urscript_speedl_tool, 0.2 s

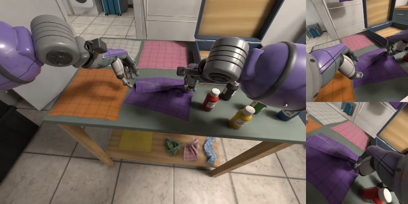R 127 350 333, -5 100 0, 6 0 100, 0, tips 13 44 123, 22 52 126, 4 56 125, -12 51 122. L -68 295 328, 42 90 -7, -20 2 -98, 35, tips 15 -21 125, 21 -76 126, 4 -66 126, -12 -66 122. Base. Head 5 52. Camera 394, 0 79 62, 100 0 0

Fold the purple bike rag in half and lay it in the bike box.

speedl(in_tool([0.000, 0.000, 0.000, 0.00, 0.00, 0.00]), a=5) # right
rq_move(255) # right
set_thumb([0.000, 0.000, 0.000]) # right
set_index([0.000, 0.000, 0.000]) # right
set_middle([0.000, 0.000, 0.000]) # right
set_ring([0.000, 0.000, 0.000]) # right
speedl(in_tool([-0.015, 0.008, 0.032, -0.01, -0.30, 0.04]), a=5) # left
rq_move(201) # left
set_thumb([0.000, -0.013, -0.005]) # left
set_index([0.000, 0.017, -0.005]) # left
set_middle([0.000, 0.013, -0.004]) # left
set_ring([0.000, 0.012, 0.000]) # left
set_base([0.000, 0.000, 0.00])
set_head([0.00, 0.00])
